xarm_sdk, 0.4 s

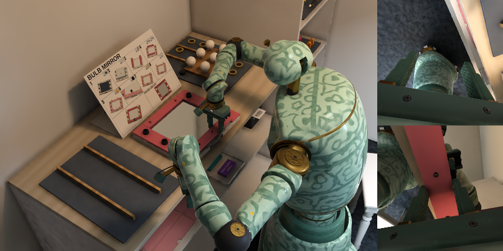R 424 -104 837, -1 0 -100, 92 -40 -1, 39. L 425 315 929, 1 0 -100, 49 -87 1, 72. Base. Camera 141 1133 2029, 22 -70 -68, -96 -26 -5
right.set_servo_cartesian([424.0, -104.1, 837.2, -179.3, 0.0, 66.6])
right.set_gripper_position(300)
left.set_servo_cartesian([424.8, 314.7, 929.4, 179.4, -0.5, 29.3])
left.set_gripper_position(557)
base.move(0.0, 0.0, 0.0)

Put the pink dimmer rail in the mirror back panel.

right.set_servo_cartesian([423.6, -104.7, 826.6, -179.3, 0.0, 66.6])
right.set_gripper_position(223)
left.set_servo_cartesian([424.9, 314.5, 929.5, 179.4, -0.6, 29.3])
